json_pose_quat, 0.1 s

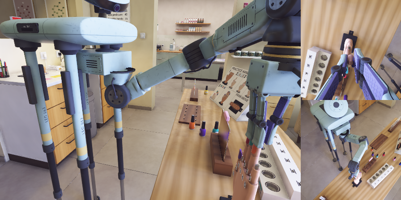R 730 -237 273, -1 0 -100, -91 -42 1, 14. Base. Camera 655 -613 451, -40 86 -33, 90 43 2
{"arm": {"position": [0.730, -0.237, 0.273], "rotation": [0.000, 0.843, -0.538, -0.004], "gripper": 0.014}, "base": [0.000, 0.000, 0.000]}

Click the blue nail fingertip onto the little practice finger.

{"arm": {"position": [0.735, -0.241, 0.267], "rotation": [0.000, 0.843, -0.539, 0.001], "gripper": 0.000}}
